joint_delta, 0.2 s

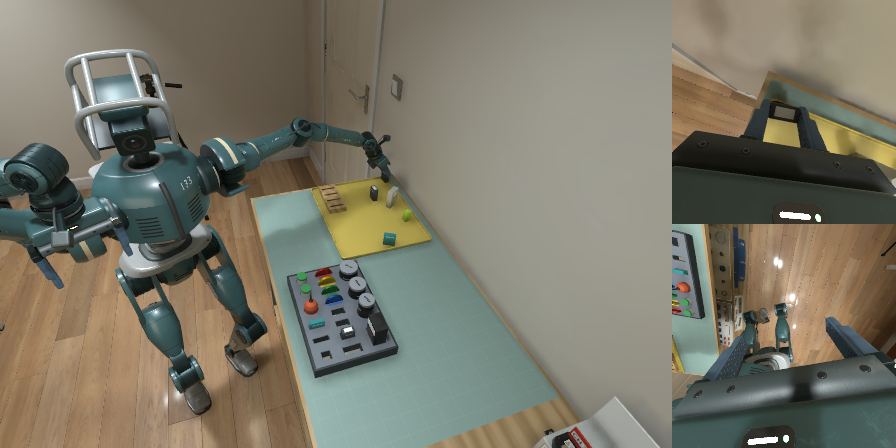R joints 158 40 -120 94 -41 107 -133, 355 -218 455, 0 0 -100, 0 -100 0, 110. L joints 86 100 -122 38 -66 38 11, 128 916 57, 13 51 -85, 97 -25 0, 37. Torso joints 381. Base. Camera 1002 -220 984, -54 52 -66, 68 73 2

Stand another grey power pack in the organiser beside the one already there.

L449533619553410532542494 B500500500
